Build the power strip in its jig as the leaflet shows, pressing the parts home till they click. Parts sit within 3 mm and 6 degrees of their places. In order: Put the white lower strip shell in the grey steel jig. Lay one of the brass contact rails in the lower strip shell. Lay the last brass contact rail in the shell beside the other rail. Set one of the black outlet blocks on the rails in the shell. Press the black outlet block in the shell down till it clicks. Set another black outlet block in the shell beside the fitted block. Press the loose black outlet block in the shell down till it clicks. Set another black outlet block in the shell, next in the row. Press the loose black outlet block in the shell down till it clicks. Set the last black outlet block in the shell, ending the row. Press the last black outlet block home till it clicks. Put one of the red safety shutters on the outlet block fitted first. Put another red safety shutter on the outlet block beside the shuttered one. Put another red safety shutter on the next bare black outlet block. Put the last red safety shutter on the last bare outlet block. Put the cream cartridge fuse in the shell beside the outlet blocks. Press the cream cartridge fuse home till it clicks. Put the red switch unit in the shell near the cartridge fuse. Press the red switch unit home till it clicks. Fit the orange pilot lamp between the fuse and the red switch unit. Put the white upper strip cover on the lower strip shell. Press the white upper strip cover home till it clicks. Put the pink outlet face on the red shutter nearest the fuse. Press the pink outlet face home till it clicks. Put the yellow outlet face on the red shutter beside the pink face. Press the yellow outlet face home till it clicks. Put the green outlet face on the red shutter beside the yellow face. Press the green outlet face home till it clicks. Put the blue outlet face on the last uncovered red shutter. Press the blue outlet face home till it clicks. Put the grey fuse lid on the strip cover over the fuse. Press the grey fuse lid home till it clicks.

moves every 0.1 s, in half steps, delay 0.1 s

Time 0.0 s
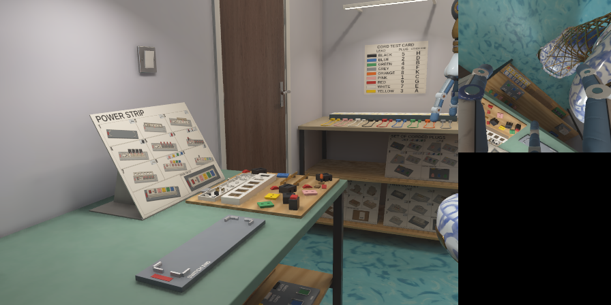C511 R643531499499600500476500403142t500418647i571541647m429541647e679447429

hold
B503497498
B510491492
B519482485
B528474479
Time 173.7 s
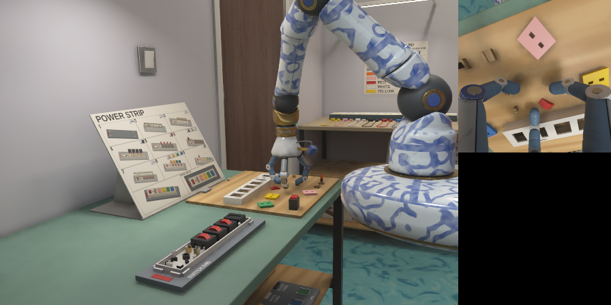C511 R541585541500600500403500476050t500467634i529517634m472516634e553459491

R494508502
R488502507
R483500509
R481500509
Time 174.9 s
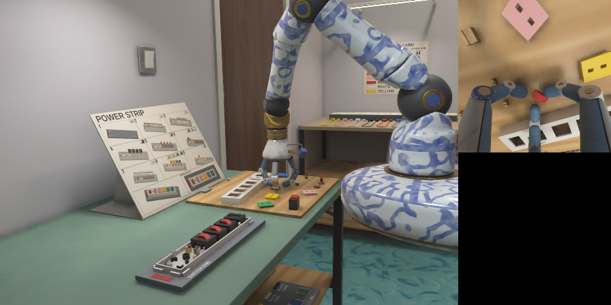C511 R534586543500600500403500475028t500479633i520511633m481512633e550463492

Rt500498500i499499500m501499500
Rt500500499i497498499m503498499
Rt500501501i499500501m500500501
Rt500504501i496498501m503498501
Rt500504501m503498501
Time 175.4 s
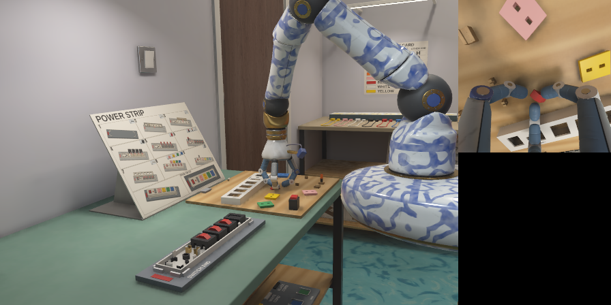C511 R534586543500600500403500475024t500480632i517510632m483510632e550463492

Rt500504500i496498500m504498500
Rt500504500i495497500m504497500
Rt500504500i495497500m504498500
Rt500504500i500500499m500501500
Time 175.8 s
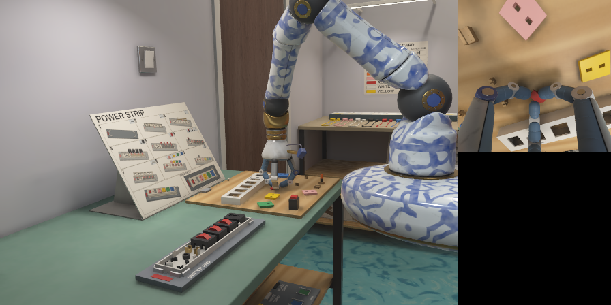C511 R534586543500600500403500475015t500485633i513507634m486507633e550463492

Rt500504500m500501499
Rt500505500
Rt500505500
Rt500505500
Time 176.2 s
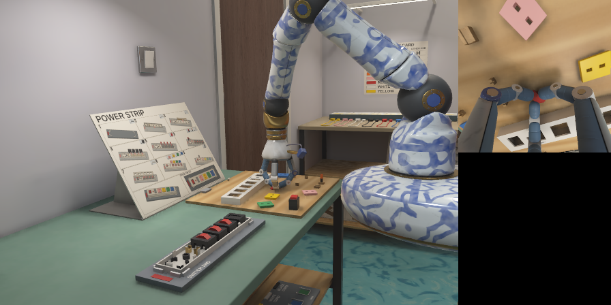C511 R534586543500600500403500475011t500491633i514507632m486508633e550463492

Rt500501500
Rt500501498i497498498m503498498
Ri496498498m504498498
Rt500501499i495498498m505497498
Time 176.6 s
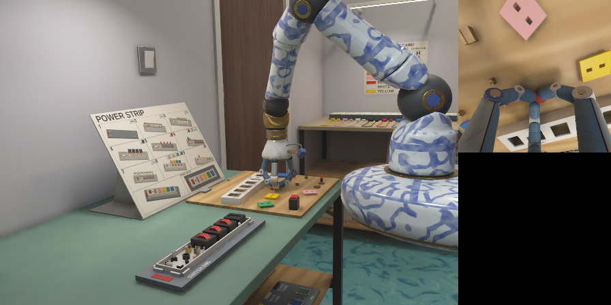C511 R534586543500600500403500475009t500494632i514507632m486507632e550463492

hold
hold
hold
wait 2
R500498500
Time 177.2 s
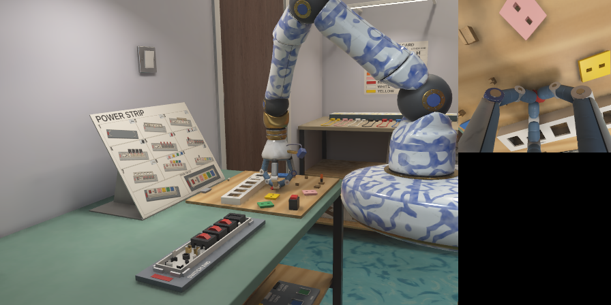C511 R534586543500600500403500475008t500494631i514506632m486506633e550463492

R500488500
R500476500
R502462500e513484483
R500454500e517480479
